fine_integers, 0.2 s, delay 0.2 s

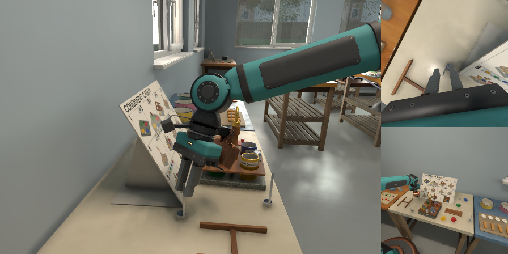R 627 53 85, 22 26 -94, 76 -65 0, 24. Camera 503 576 408, 20 -93 -31, -98 -21 1
62677,5285,8515,-26920,-12357,-4710,2372

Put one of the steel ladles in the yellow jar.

62733,5270,8419,-26930,-12354,-4705,0
